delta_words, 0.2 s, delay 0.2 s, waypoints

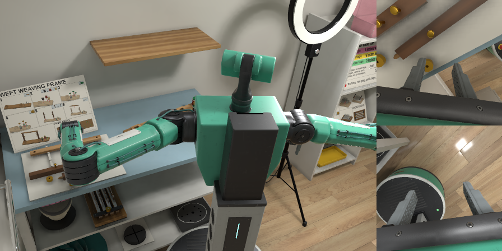R 580 1145 1413, 0 100 0, 100 0 -9, 76. L -424 1067 1141, 1 100 1, 97 0 -25, 44. Base. Camera 1151, 3 58 81, 100 -5 0

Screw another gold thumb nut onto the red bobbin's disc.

R away 1 tipaway 0 L left 26 down 4 near 28 ccw 7 B500499500
